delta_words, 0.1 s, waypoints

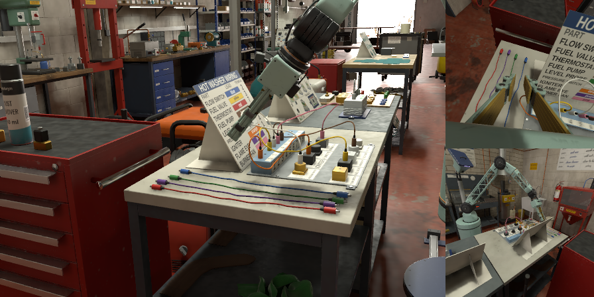R 33 298 1208, -58 78 23, 30 -7 95, 26. Base. Camera 1315, -1 28 96, 100 3 0

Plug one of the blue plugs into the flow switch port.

R left 17 down 10 away 5 tipaway 1 cw 2 tipleft 5 B500500500
